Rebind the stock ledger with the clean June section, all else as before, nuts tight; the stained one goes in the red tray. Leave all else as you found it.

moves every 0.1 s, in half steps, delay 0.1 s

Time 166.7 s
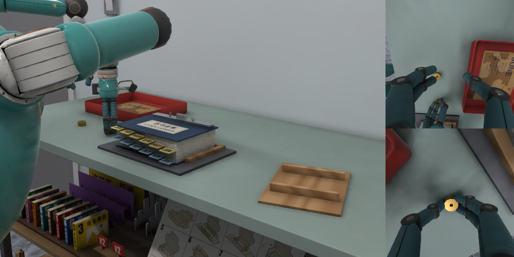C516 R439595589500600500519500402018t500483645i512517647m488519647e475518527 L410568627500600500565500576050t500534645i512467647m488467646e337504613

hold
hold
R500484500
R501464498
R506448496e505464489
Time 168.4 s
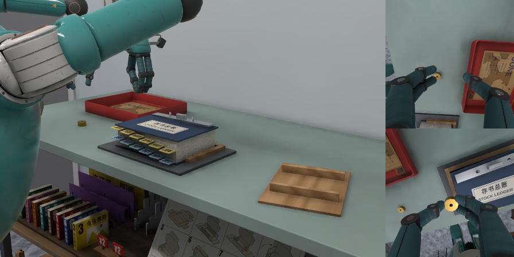C516 R465561573500600500567500425018t500483645i512517646m488518646e495502503 L410568627500600500565500576050t500534645i512467647m488467646e337505613

R560500465498396499500
R560500465500394500500
R560502465499394502500
R560500465499394502500
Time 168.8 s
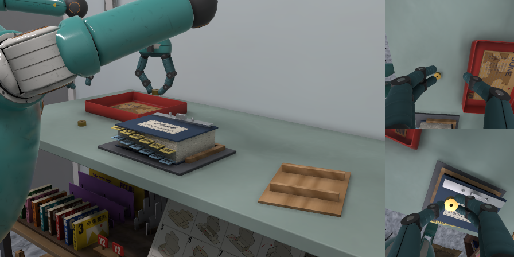C516 R478561566500600500600500492018t500483645i512517646m488518646e502506494 L410568627500600500565500576050t500534645i512467647m488467646e337503613

R560500465500394500500
R560500465500394500500
R557500465500396500500e518508458
R551500469500408500500e515506461
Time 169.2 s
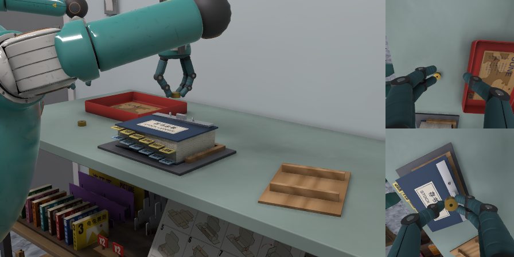C516 R491561558500600500577500564018t500483645i512517646m488518646e507509484 L410568627500600500565500576050t500534645i512467647m488467646e337504613

R542500474500424500500e511506468
R531498482500444500500
R520502487498464499500
R509500495498482499500
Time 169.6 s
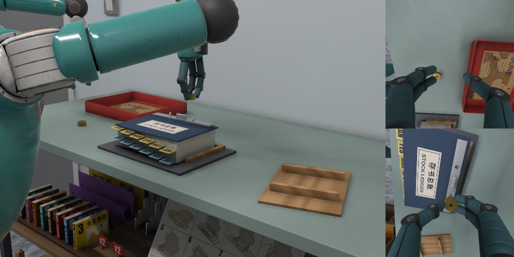C516 R499561553500600500537500593018t500483645i512517646m488518646e509510479 L410568627500600500565500576050t500534645i512467647m488467646e337503613

hold
hold
R500500500500500500500
R500500500
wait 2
R498514499
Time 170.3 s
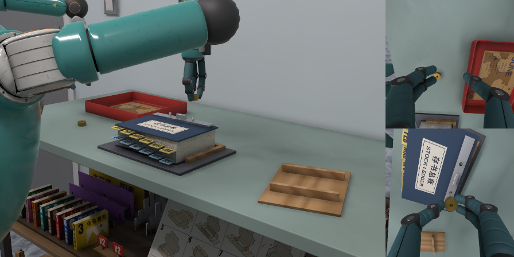C516 R500561553500600500532500595018t500483645i512517646m488518646e509510479 L410568627500600500565500576050t500534645i512467647m488467646e337503613

R498532499
R500546500
R500548500
R498540499
